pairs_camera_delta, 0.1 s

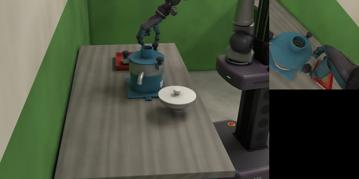R 70 -222 1645, 0 88 47, -98 11 -19, 49, tips 8 14 124, 24 78 125, 6 78 125, -10 40 66, -21 39 60. Base. Camera 784, 0 -88 -48

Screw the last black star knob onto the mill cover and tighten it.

position x=+6 y=+9 z=-13 rotation rx=+0.0 ry=+0.2 rz=-0.1 grip=+9 thumb thumb_x=+9 thumb_y=-9 thumb_z=+1 index index_x=+0 index_y=+0 index_z=+0 middle middle_x=+0 middle_y=+0 middle_z=+0 ring ring_x=+0 ring_y=+0 ring_z=+0 little little_x=+0 little_y=+0 little_z=+0 | base forward=+0 left=+0 turn_left=+0.0
